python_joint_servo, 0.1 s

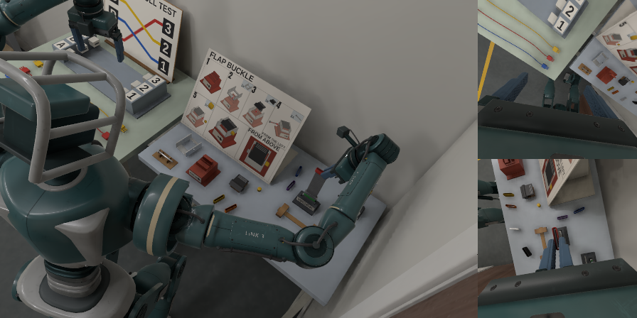R joints 103 89 -87 71 -70 104 -80, 374 -569 196, 15 39 -91, 93 -38 -1, 8. L joints 119 31 -81 85 115 -115 61, 433 145 361, 0 0 -100, 0 -100 0, 110. Torso joints 322. Base. Camera -277 -399 1011, 60 9 -80, 28 -95 11
right.servo_j([1.806, 1.549, -1.511, 1.231, -1.218, 1.808, -1.395])
right.gripper.move(0.008)
left.servo_j([2.079, 0.540, -1.406, 1.478, 2.003, -2.012, 1.073])
left.gripper.move(0.110)
torso.move(0.322)
base.move(0.000, 0.000, 0.000)

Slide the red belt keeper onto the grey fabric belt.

right.servo_j([1.791, 1.556, -1.520, 1.238, -1.211, 1.786, -1.402])
right.gripper.move(0.007)
